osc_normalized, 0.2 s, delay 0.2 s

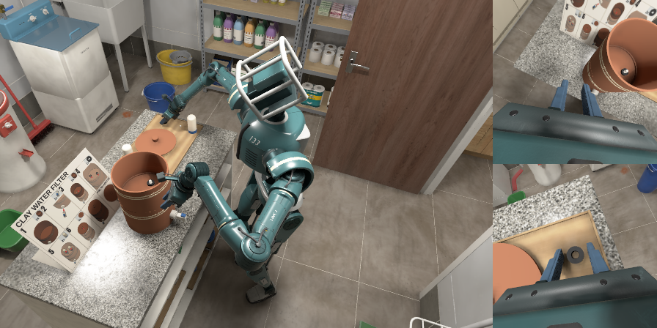R 383 -707 824, 45 -37 -81, -65 -76 -1, 45. L 464 137 1152, 54 -20 -82, -35 -94 0, 26. Base. Camera 460 878 2116, -24 -64 -73, -95 30 5

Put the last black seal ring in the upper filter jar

[0.000, 0.000, 0.000, 0.000, 0.000, 0.000, 0.66, 0.000, 0.000, 0.000, 0.000, 0.000, 0.000, 0.52, 0.000, 0.000, 0.000]
